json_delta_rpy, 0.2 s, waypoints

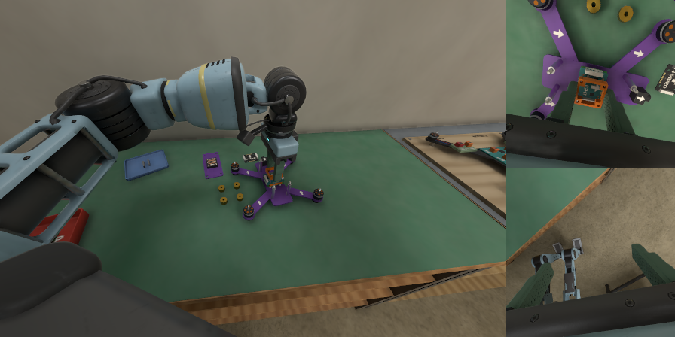R 365 -339 206, 0 0 -100, 0 -100 0, 110. L 547 80 62, -1 -1 -100, 82 58 -1, 37. Base. Head 19 44. Camera 217 27 383, 68 24 -69, 33 -95 0

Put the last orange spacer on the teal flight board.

{"left": {"position": {"x": 0.0, "y": 0.0, "z": -5.0}, "grip": 0.31}, "base": {"forward": -0.1, "left": 0.0, "turn_left": 0.0}}
